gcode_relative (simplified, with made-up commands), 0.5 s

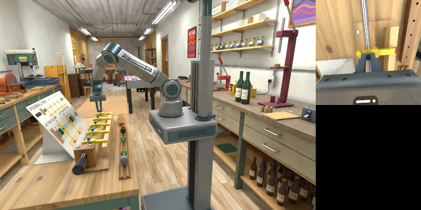R 494 -362 100, -1 0 -100, -100 7 1, 12. Base. Camera 408 988 457, -25 -93 -25, -96 27 -3

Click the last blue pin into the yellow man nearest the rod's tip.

G91 G1 X-0.1 Y0.0 Z-12.2 A0.0 B0.0 C0.0 S0.0
